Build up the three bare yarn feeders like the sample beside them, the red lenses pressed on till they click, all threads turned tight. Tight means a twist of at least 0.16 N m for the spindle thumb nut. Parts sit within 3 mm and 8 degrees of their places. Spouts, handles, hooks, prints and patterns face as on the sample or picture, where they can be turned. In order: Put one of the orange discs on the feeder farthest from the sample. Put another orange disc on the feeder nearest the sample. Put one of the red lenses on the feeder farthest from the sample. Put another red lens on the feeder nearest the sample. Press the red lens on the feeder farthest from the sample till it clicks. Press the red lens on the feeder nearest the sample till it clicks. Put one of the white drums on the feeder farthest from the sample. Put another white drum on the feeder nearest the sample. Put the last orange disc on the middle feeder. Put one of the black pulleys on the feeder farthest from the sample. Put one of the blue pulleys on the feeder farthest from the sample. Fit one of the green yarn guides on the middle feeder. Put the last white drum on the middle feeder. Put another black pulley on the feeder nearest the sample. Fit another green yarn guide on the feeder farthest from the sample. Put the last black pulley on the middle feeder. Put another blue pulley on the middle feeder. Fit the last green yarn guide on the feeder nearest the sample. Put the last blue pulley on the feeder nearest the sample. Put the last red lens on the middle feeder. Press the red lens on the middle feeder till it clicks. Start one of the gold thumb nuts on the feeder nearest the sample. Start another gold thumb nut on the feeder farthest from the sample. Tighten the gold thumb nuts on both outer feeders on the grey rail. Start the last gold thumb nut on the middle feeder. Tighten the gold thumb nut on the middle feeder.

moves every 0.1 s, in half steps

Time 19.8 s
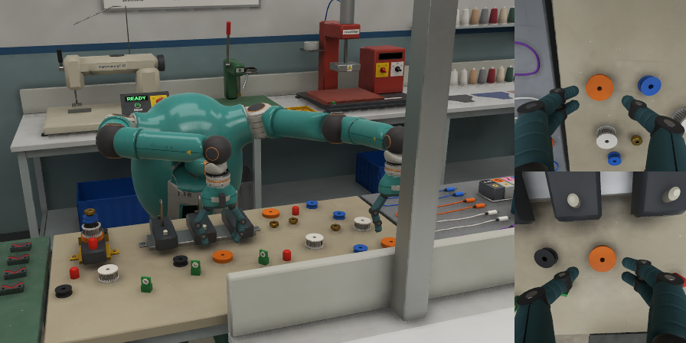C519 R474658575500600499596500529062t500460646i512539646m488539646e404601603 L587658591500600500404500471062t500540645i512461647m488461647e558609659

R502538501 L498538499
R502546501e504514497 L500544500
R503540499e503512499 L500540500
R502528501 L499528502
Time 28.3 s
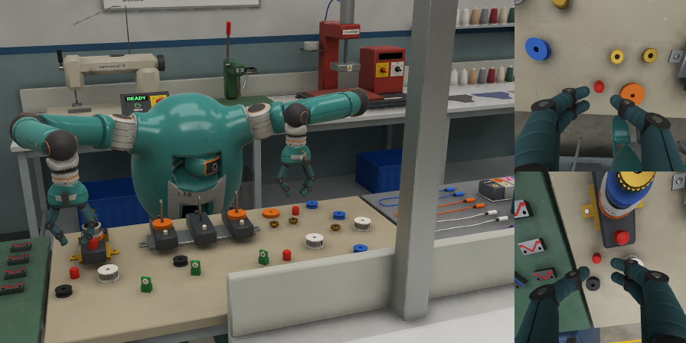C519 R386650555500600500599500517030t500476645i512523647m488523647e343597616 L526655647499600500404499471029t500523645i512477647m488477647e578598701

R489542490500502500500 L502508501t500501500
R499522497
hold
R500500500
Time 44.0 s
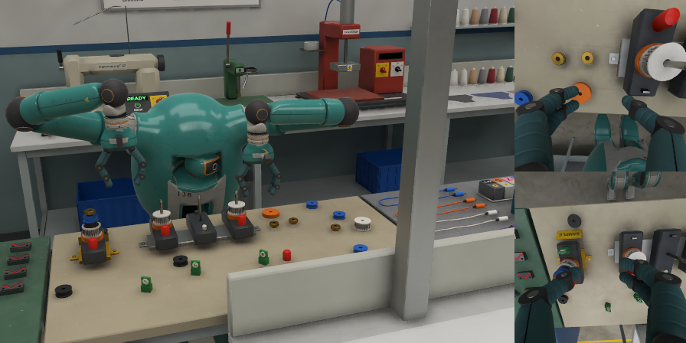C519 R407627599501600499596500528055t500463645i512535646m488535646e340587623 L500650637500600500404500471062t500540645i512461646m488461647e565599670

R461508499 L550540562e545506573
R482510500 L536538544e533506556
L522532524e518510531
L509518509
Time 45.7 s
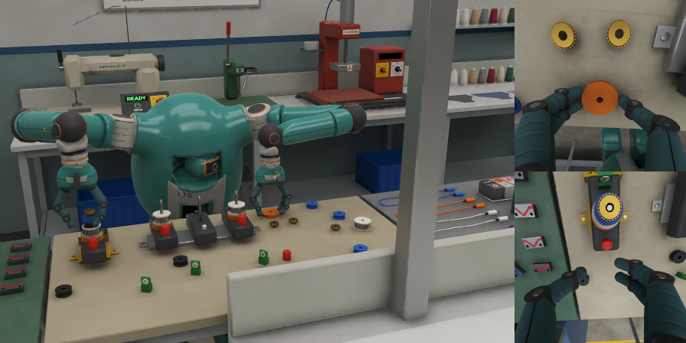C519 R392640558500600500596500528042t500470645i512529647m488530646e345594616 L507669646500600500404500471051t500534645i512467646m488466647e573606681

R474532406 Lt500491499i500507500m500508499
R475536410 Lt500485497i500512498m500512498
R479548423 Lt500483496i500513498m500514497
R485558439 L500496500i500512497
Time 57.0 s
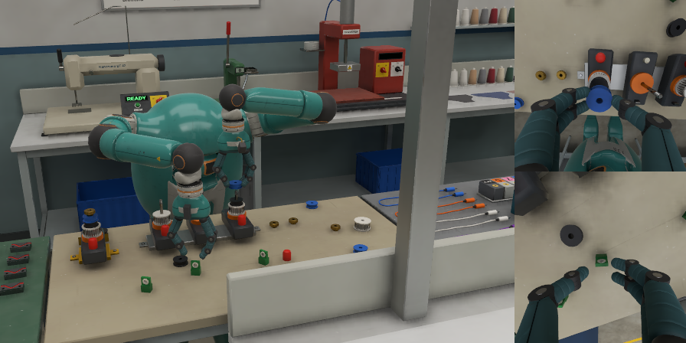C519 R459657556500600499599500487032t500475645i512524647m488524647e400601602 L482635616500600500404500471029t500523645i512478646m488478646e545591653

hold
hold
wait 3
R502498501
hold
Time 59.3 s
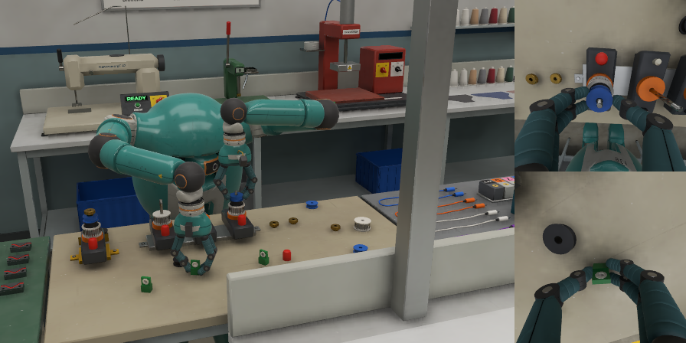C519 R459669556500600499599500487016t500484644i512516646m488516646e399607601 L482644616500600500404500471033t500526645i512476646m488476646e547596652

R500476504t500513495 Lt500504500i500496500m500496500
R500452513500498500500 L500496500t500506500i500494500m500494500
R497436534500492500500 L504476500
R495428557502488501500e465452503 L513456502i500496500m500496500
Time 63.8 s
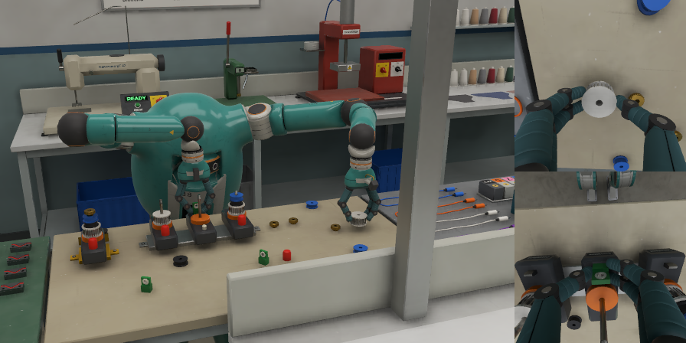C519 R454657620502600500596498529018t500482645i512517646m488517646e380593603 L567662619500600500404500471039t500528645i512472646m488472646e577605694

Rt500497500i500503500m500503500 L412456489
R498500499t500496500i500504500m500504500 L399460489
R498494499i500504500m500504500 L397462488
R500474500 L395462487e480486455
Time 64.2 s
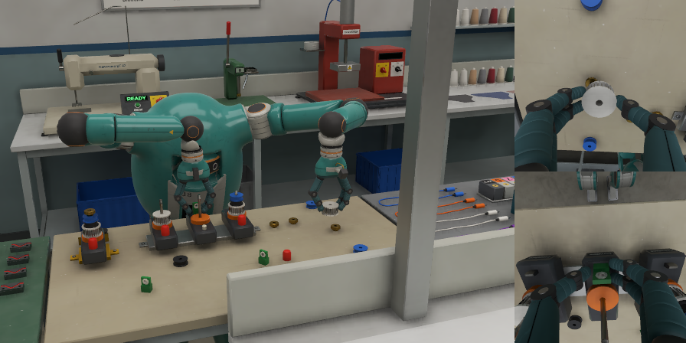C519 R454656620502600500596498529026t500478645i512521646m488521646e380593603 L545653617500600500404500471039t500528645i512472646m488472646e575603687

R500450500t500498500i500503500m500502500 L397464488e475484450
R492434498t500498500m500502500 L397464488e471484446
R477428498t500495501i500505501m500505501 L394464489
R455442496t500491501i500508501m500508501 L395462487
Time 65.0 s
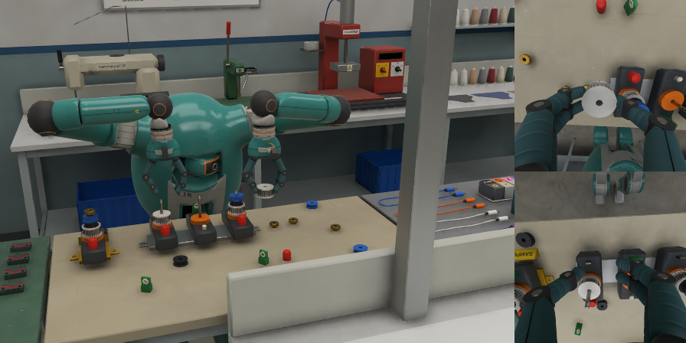C519 R434640618502600500596498529045t500468646i512530647m488530647e359587611 L502638613500600500404500471039t500528645i512472646m488472646e557596661

R401530490 L397462488
R401532490 L396464490
R401530490 L394462489e420458459
R401532490501500503500 L396466490e415448468
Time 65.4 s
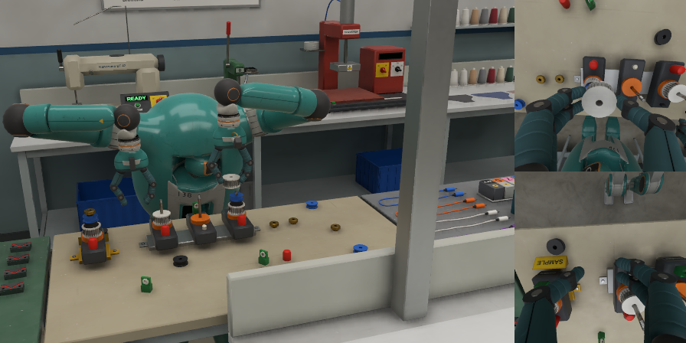C519 R409648615501600499596499529046t500468646i512531647m488531647e337591624 L476629610501600500404501471039t500528645i512472646m488472646e540589650

R401532490 L401472490499500502500e416462471
R402530491 L409492490e424482473
R413528491 L428516492
R437528492 L453530495
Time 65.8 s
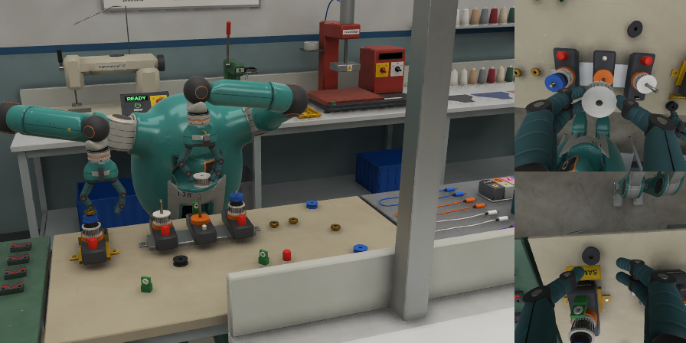C519 R389655614501600500596500529046t500468646i512531647m488531647e321593642 L458629609500600500404500471039t500528645i512472646m488472646e524584645

R465528494 L479536497
R486518498 L496526498
hold
hold
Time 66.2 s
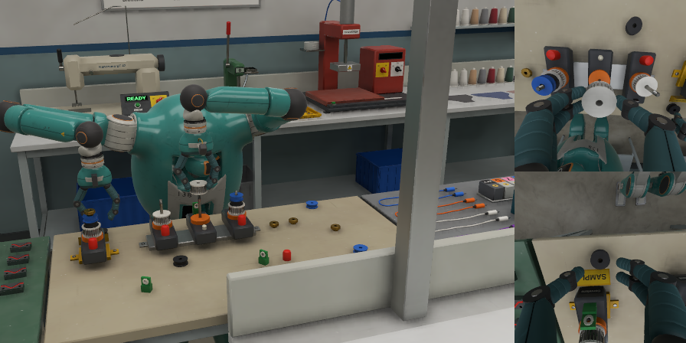C519 R386658613500600500596500529046t500468646i512531647m488531647e319594646 L457633608500600500404500471039t500528645i512472646m488472646e522586643

hold
L501504498
R500502500 L503506499
R500520500 L503508499
R498538499 L500508500
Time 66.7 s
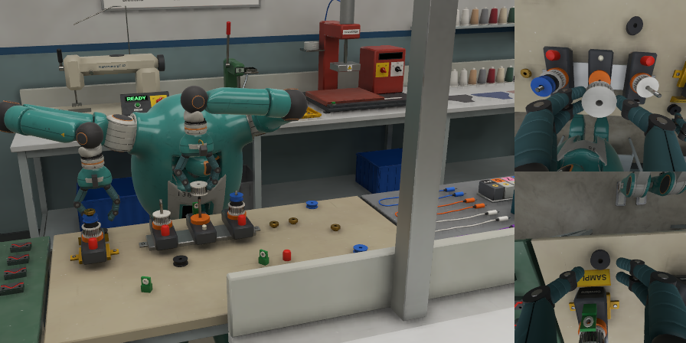C519 R386658613500600500596500529046t500468646i512531647m488531647e319594646 L457634608500600500404500471039t500528645i512472646m488472646e523587643

R499544497 L500508500
R498540499 L500510500
R500528500 L500514500
R500516500t500504500i500496500m500496500 L500522500
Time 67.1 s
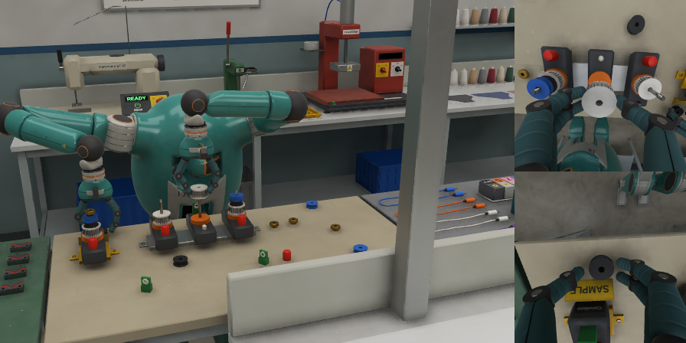C519 R386668613500600500596500529046t500468646i512531647m488531647e319595644 L457637608500600500404500471039t500528645i512472646m488472646e523588643

R500508500t500512500i500488500m500488500 L500534500
R500504500t500504499i500496499m500496499 L500546500
Rt500502500i500498500m500498500 L500550500
Rt500503499i500498499m500498499 L500550500
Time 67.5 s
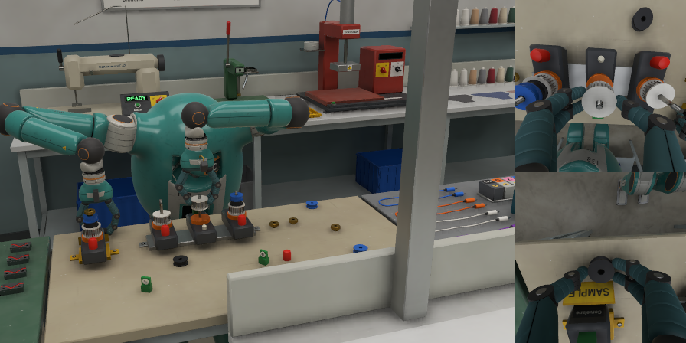C519 R386669613500600500596500529034t500474645i512525646m488525646e319595644 L457646608500600500404500471039t500528645i512472646m488472646e524593641

Rt500510498i500492499m500492499 L501538498
Rt500516495i500488497m500488497 L500526500t500488497i500510498m500510498
Rt500517494i500487496m500487496 L500514500t500496499i500503499m500503499
R500496500i500487496 L500506500t500501500i500499500m500499500
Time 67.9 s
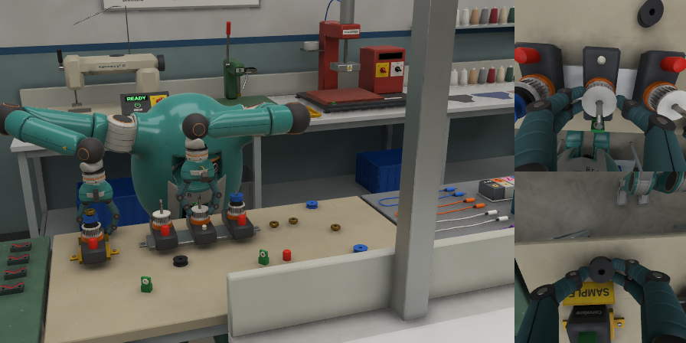C519 R386669613500600500596500529029t500477645i512523646m488523646e319595644 L457652608500600500404500471040t500529645i512472646m488472646e525596641

R500472500 Lt500502500i500498500m500498500
R503446499 Lt500503500i500497500m500497500
R512424497 Lt500504500i500496500m500496500
R525412494 L501496498t500506500i500494500m500494500
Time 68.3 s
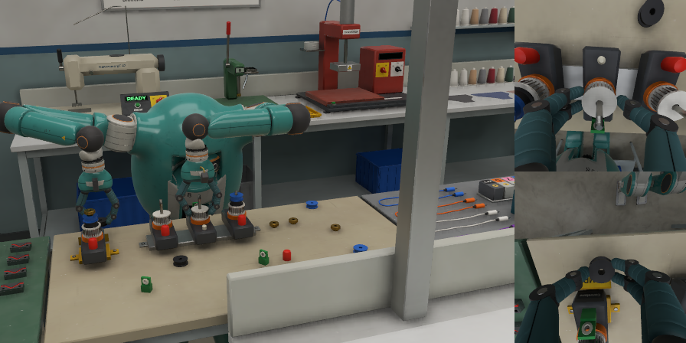C519 R387658613500600499596500529029t500477645i512523646m488523646e319594645 L457652608500600500404500471046t500532645i512469646m488469646e525596641

R548418488 L505476494500502500500
R571428481e553486426 L514458489500506500500t500496500i500505500m500505500
R587444475e572482415 L533460474500518500500t500490500i500511500m500510500
R598456472 L551474458500530500500t500496500i500503500m500503500
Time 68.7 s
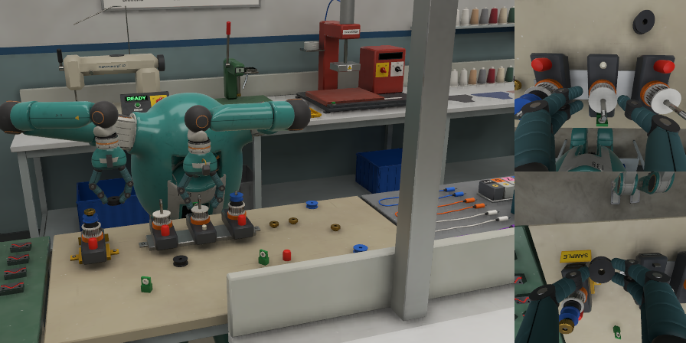C519 R401642609500600499596500529029t500477645i512523646m488523646e330591631 L461646605500600500403500478045t500532645i512470646m488470646e526594642

R602466472 L560494449501536498500t500498500i500502500m500502500
R602468472 L561508447500538500500t500499500i500501500m500501500
R595470473 L563518448500538500500t500491498i500507499m500507499
R589474476e587484458 L563520448498538499500t500497500i500503500m500503500
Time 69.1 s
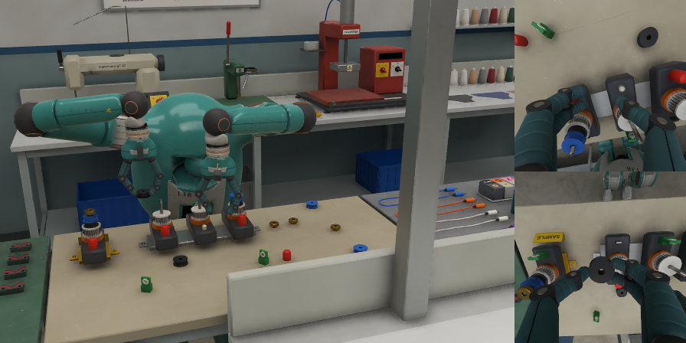C519 R423635602500600500596500529029t500477645i512523646m488523646e350588615 L474646594499600501400499505038t500528645i512473646m488473646e530597642

R563492484e563486475 L561520447498538499500t500497500i500503500m500503500
R536506491e534500485 L560520449500538500500t500492498i500507498m500507498
R516508494e512504493 L560520449501538498500t500498500i500502500m500502500
L558520448499538497500t500493498i500506499m500506499
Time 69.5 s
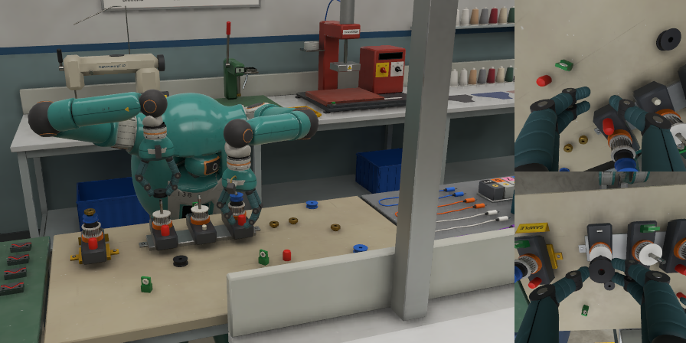C519 R433634600500600500596500529029t500477645i512523646m488523646e359587611 L487651582500600501406500533025t500521644i512479645m488479645e530601642

L560520449498540499500t500505501i500497501m500497501
L558522453500538500500t500504501
L545524462500530500500t500505502
L527526475498524499500
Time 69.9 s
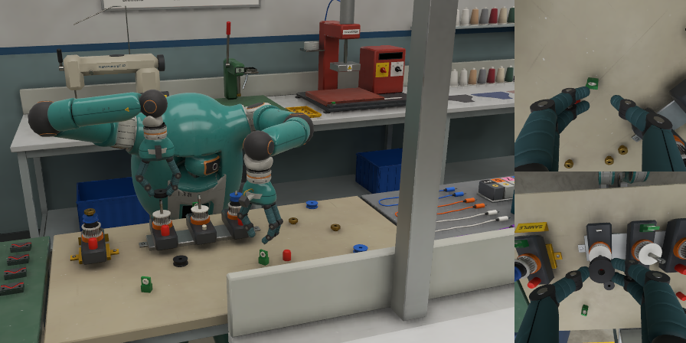C519 R433634600500600500596500529029t500477645i512523646m488523646e359587611 L499655571500600501418499557030t500524645i512477646m488477646e527604640

L512516488498514499500
L504506497
hold
hold
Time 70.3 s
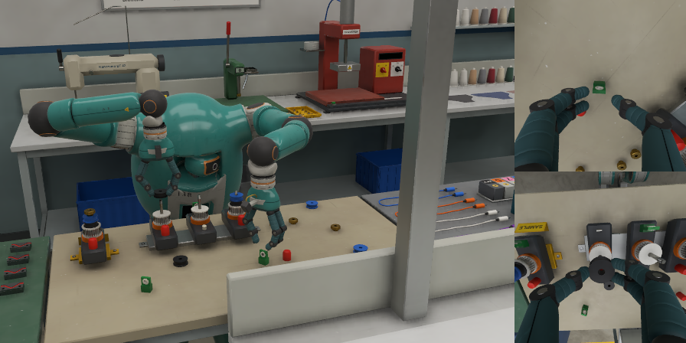C519 R433634600500600499596500529029t500477645i512523646m488523646e359587611 L500658570500600500421500562032t500525646i512476646m488476646e527606640

R498504499 L499518497
R498508499 L497538496
R498508499 L497546496
R500508500 L499540497
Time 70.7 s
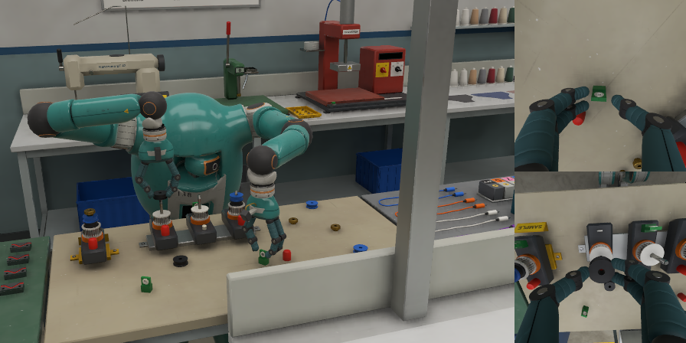C519 R432636600500600500596500529029t500477645i512523646m488523646e359588611 L500664569500600500421500562032t500525646i512476646m488476646e526609639

R500508500 L500528500
R500510500 L499516502t500495500i500503501m500503501
R500514500 L500508500t500488500i500511501m500511501
R500520500 Lt500488500i500512500m500512500
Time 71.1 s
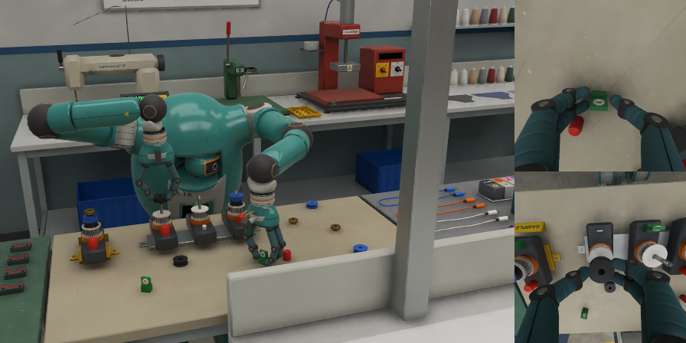C519 R432638600500600499596500529029t500477645i512523646m488523646e359589610 L500669569500600500421500562025t500521646i512479647m488479647e527611639

R500530500 Lt500497499i500502499m500502499
R500538500 L500500500t500493497i500505498m500505498
R500534500 Lt500487494i500509496m500509496
R500524500t500512496i500490497m500491497 Lt500484493i500513495m500513495
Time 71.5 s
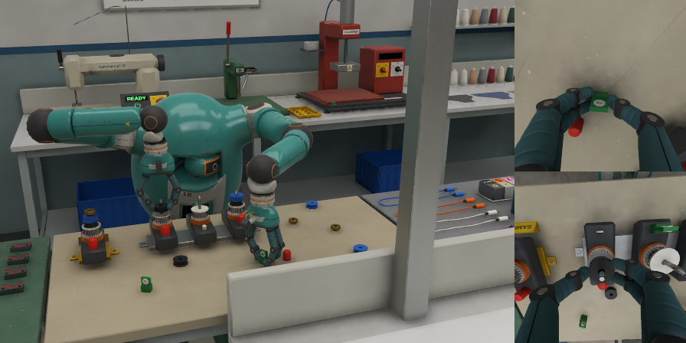C519 R432645600500600500596500529029t500477645i512523646m488523646e358592609 L500669569500600500421500562017t500516645i512482647m488483647e527611639

R500514500t500504499i500497499m500497499
Rt500499500i500501500m500501500 L500496500t500485494
R500502500t500498500i500502500m500502500 L498476504i500513496
Rt500497500i500503500m500503500 L496452509500498500500
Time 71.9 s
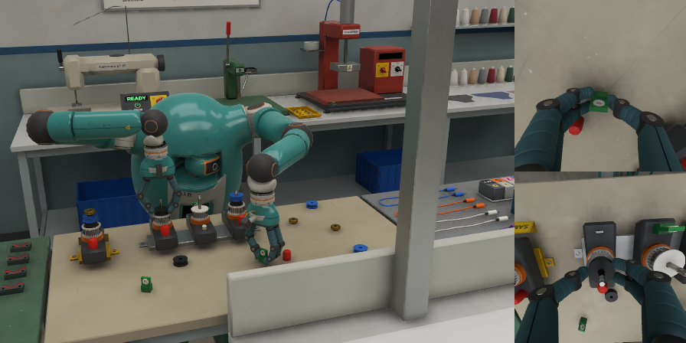C519 R432647600500600500596500529032t500475645i512525646m488524646e358593609 L500667570500600500421500562015t500515645i512483646m488483646e527610639

Rt500496500i500504500m500504500 L490432526500488500500
R500496500t500494500i500506500m500506500 L483422545500476500500
R503482495 L477426562500470500500
R510470485i500503500 L471436575500468500500
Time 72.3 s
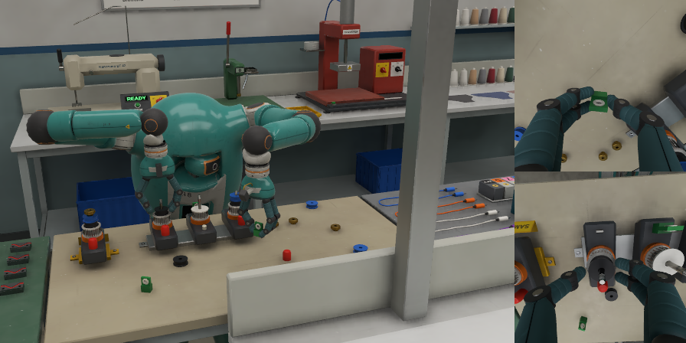C519 R433646599500600500596500529043t500470645i512530646m488530646e358592609 L496651579500600500413500549015t500515645i512483647m488483646e534602643

R522484459 L468446580502468501500
R533504436e544502483 L467452586502468501500e535464533
R542526422e552512479 L465456587502468501500e531462533
R544538417e562522477 L464456589502468501500
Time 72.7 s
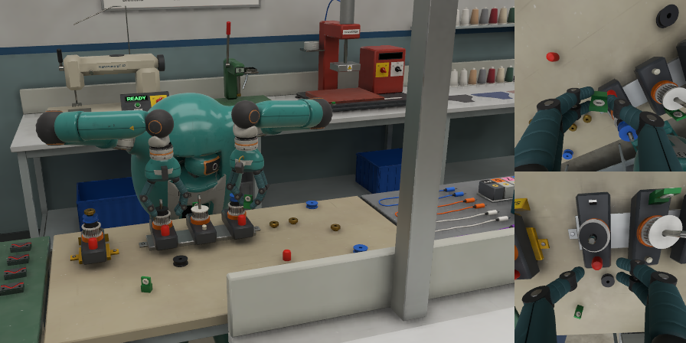C519 R439646587500600500596500529045t500468645i512531646m488531646e367593606 L490640598501600499404501527015t500515645i512483647m488483646e542594650

R542546418e561528479 L465458587501466503500
R539544423e560528482 L465462587501466503500
R531540446e544524488 L465472585502470501500
R517536468 L467488582502472501500
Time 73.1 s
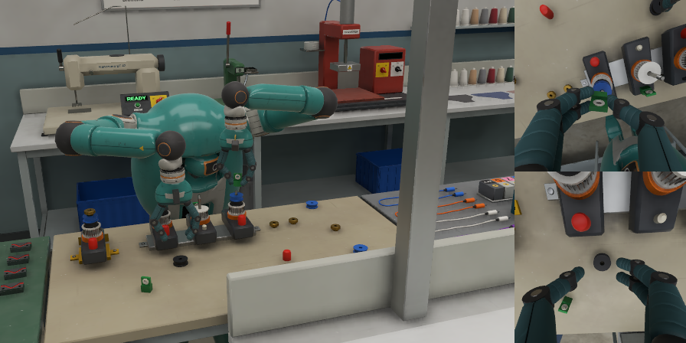C519 R447655571500600500596500529045t500468645i512531646m488531646e379599602 L483632617500600499400500503015t500515645i512483647m488483646e546587655

R507520486 L472512567502474501500
L479542548502476501500
R501500498 L491568524502474501500
L497582507502474501500
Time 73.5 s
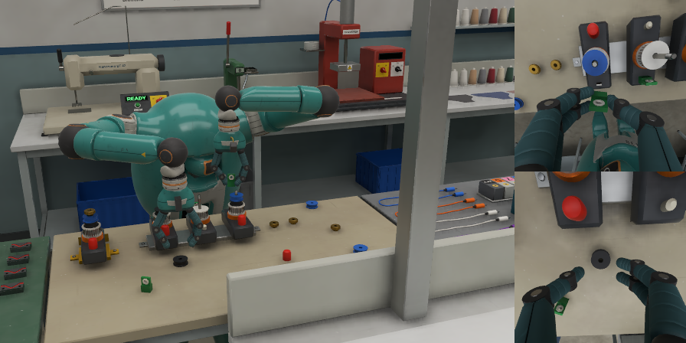C519 R448658569500600500596500529045t500468645i512531646m488531646e381600602 L478638628500600499401500486015t500515645i512483647m488483646e548588656

L499570502500478500500
L500548500500484500500
L500524500e500502500
L500508500e499494502
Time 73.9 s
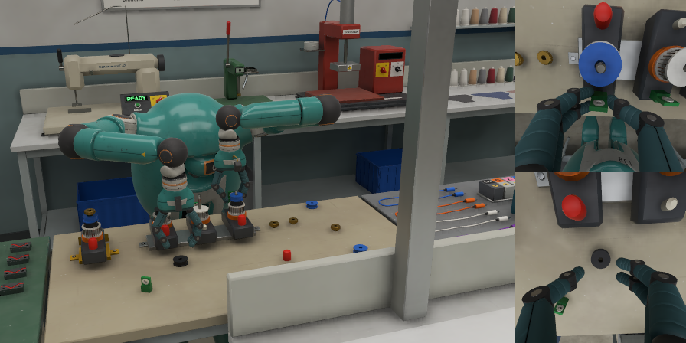C519 R448658569500600500596500529045t500468645i512531646m488531646e380601602 L478652629500600500404500471015t500515645i512483647m488483646e548593655

hold
hold
hold
hold
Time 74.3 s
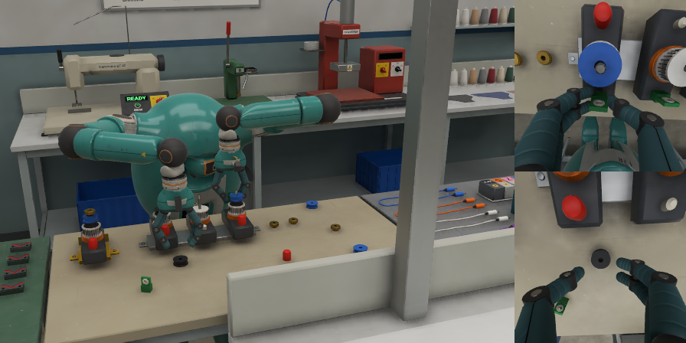C519 R448658569500600500596500529045t500468645i512531646m488531646e380600602 L478652628500600500404500472015t500515645i512483647m488483646e548592655

L499502502499494497500
R500504500 L501506503498490495500
R500520500 L501508503499492497500
R500538500 L500508500
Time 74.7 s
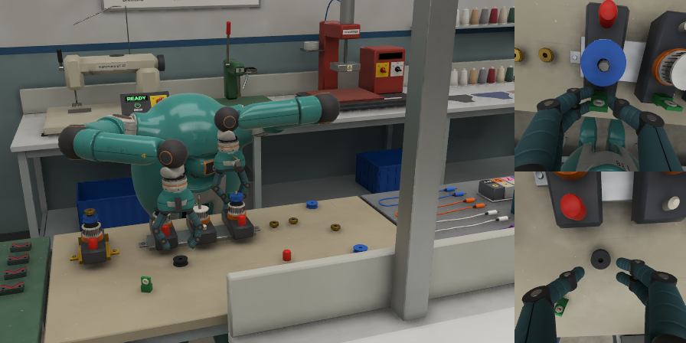C519 R448658569500600499596500529045t500468645i512531646m488531646e380601601 L478653629502600499406502467015t500515645i512483647m488483646e548592654

R500544500 L501510498
R500540500 L501510498
R498530499 L500512500i500514495m500511497
R500518500t500504500i500496500m500496500 L500514500
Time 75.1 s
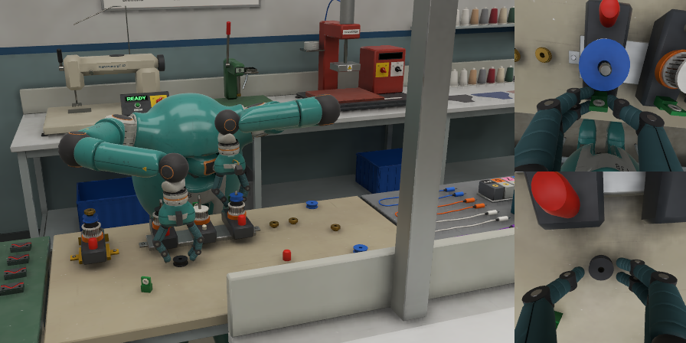C519 R448667569500600500596500529045t500468645i512531646m488531646e380606601 L478655629502600499406502466015t500515645i512483647m488483646e548593654

R500508500t500511500i500488500m500489500 L500514500
R500504500m500489500 L500516500
Rt500504499i500497499m500497499 L500516500
Rt500508497i500494498m500494498 L500516500
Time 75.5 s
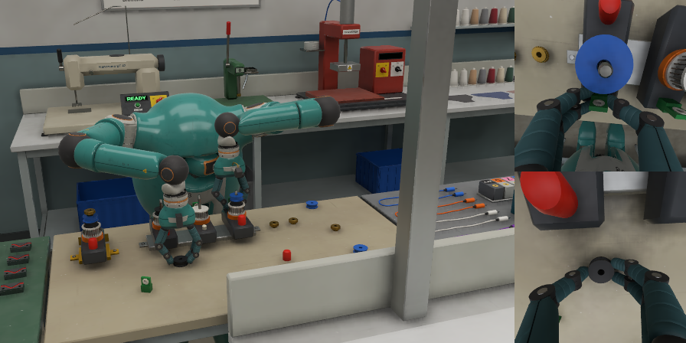C519 R448669569500600500596500529031t500475646i512523647m488524647e380606601 L478657629502600499406502466015t500515645i512483647m488484646e548594654

Rt500515495i500490497m500490497
Rt500515495i500489497m500489497 Lt500489495i500511496m500508497
Rt500515495i500488497m500488497 L501506498t500496499i500504499m500502499
R501498498 L501502498t500501500i500499500m500499500
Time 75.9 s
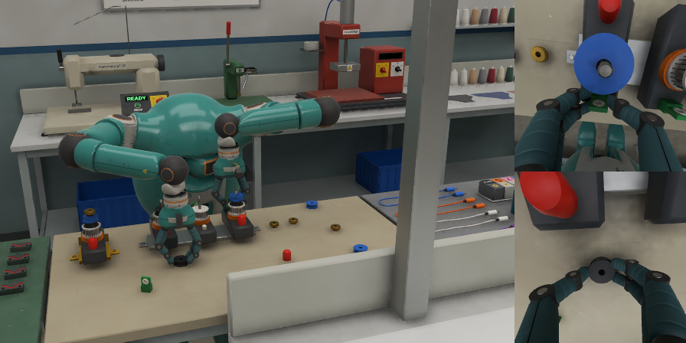C519 R448669569500600500596500529029t500477645i512523646m488524646e380606601 L478657629502600499406502466015t500515645i512483646m488484646e548595653

R501478503 L501500498t500502500i500498500m500498500
R503456508e500470504 Lt500503500i500497500m500497500
R506436525 Lt500504500i500496500m500496500
R510426543 L500496500t500508500i500495500m500494500
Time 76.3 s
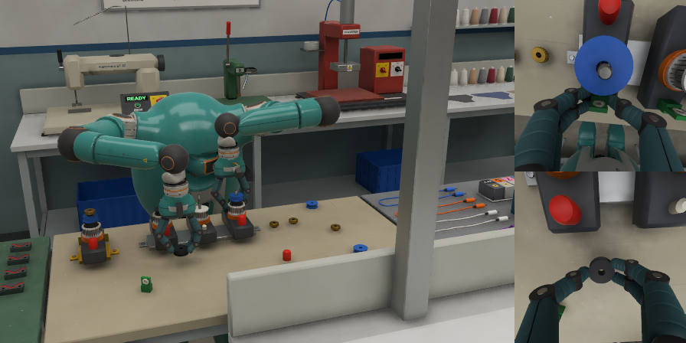C519 R449662571500600499596500529029t500477645i512523646m488523646e380601602 L478657629502600499406502466021t500518645i512480647m488481647e548594654

R512428557 L501478503t500506500m500494500
R517432566 L504454502t500505500m500496500
R518440573 L514442509t500508501i500492500m500492500
R519442576e508460511 L528440516i500493500m500494500
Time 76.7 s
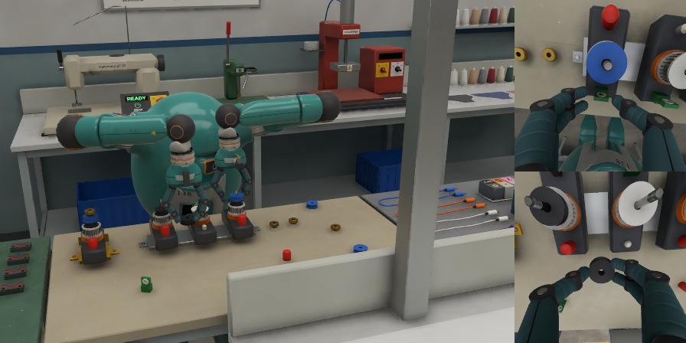C519 R452645586500600499596500529029t500477645i512523646m488523646e380594603 L480649629502600499406502466035t500526645i512475647m488474647e549590656

R518442578 L551456529500502500500t500506500
R519446576 L569478540
R518456569 L583498544502502501500
R513472555 L587514546502502501500
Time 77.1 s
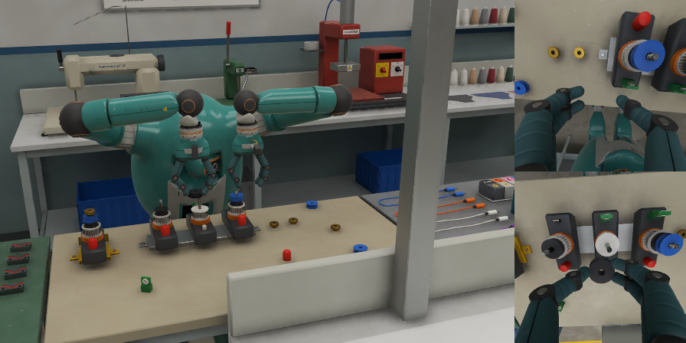C519 R456635600500600499596500529029t500477645i512523646m488523646e382586605 L491643636502600499405501467046t500532645i512469647m488469647e561589669

R509494536 L587522546e562512592
R504512520 L587524546500502500500e555508602
R501514507 L587524549
L586524548502502501500
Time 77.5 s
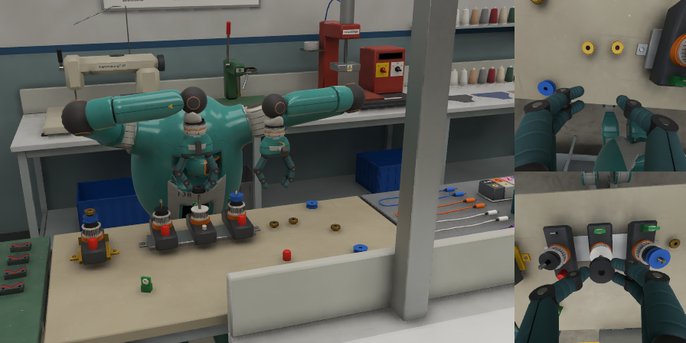C519 R458634607500600499596500529029t500477645i512523646m488523646e383586606 L513648647501600499405500469046t500532645i512469647m488469647e574592691

L587524546
L587524546501502498500
L582524546501504498500
L575524543
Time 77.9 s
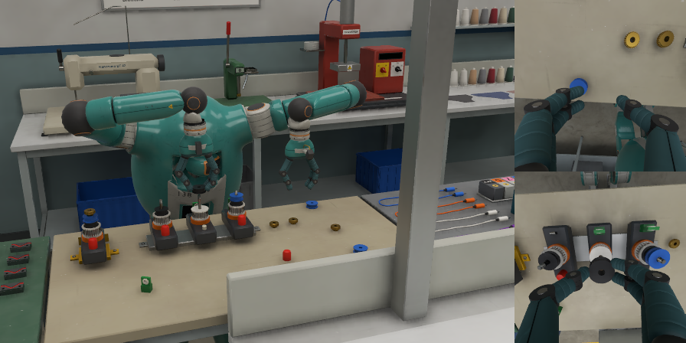C519 R458634607500600500596500529029t500477645i512523646m488523646e383586606 L531653657500600500404500471046t500532645i512469647m488469647e578594716

L555524529
L532524516
L513516506
hold
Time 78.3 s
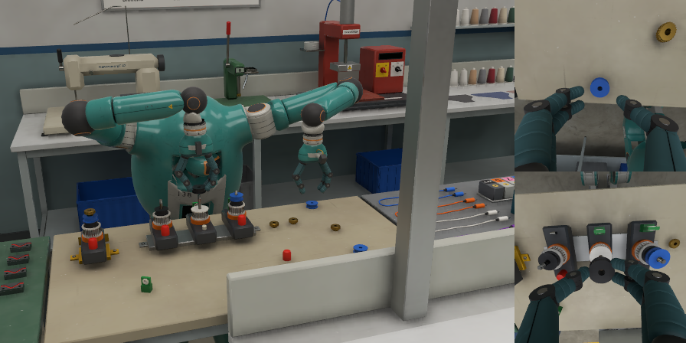C519 R458634607500600500596500529029t500477645i512523646m488523646e383586605 L539658662500600500404500471046t500532645i512469647m488469647e577593726

hold
hold
hold
R500504500 L498520499
R499506502 L498540499
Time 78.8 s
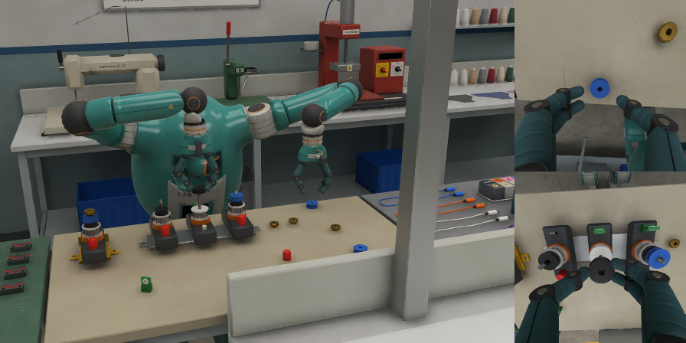C519 R458635607500600499596500529029t500477645i512523646m488523646e383586605 L539659662500600500404500471046t500532645i512469647m488469647e577594726

R499508502 L498546499
R500508500 L500542500
R500510500 L500530500
R500512500 L500516500t500496500i500505500m500504500
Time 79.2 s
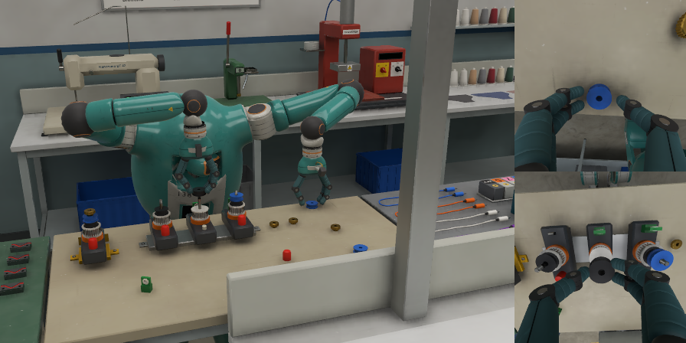C519 R458637608500600499596500529029t500477645i512523646m488523646e383587605 L539668662500600500404500471046t500532645i512469647m488469647e578595724

R500514500 L500508500t500488500i500512500m500512500
R500520500
R500530500 Lt500496499i500504499m500504499
R500538500e499508497 L500500500t500492497i500506498m500506498
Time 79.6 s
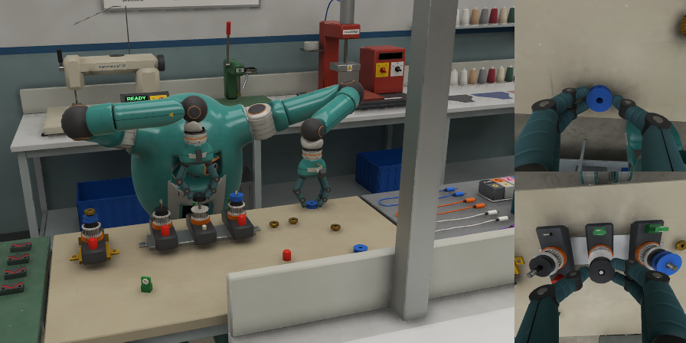C519 R458640608500600499596500529029t500477645i512523646m488523646e383589604 L539669662500600500404500471031t500525646i512477647m488477647e578595724

R500534500e499508497 Lt500486494i500510496m500510496
R500524500t500511497i500491498m500491498 Lt500485494i500511496m500511496
R500514500t500504499i500497499m500497499 Lt500485495i500512496m500513496
R500506500t500499500i500501500m500501500 L498496499
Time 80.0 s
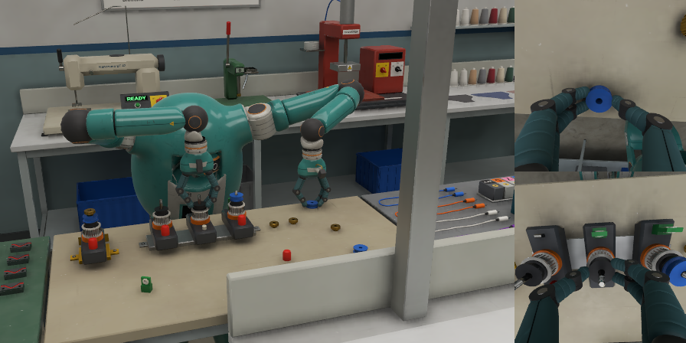C519 R458647608500600500596500529030t500477645i512523646m488523646e383591604 L539669662500600500404500471029t500523644i512477646m488477646e578595724

Rt500498500i500502500m500502500 L490478493
Rt500497500i500503500m500503500 L478460485
Rt500496500i500504500m500504500 L453454468
R499496497t500494500i500506500m500506500 L430452453e500498407
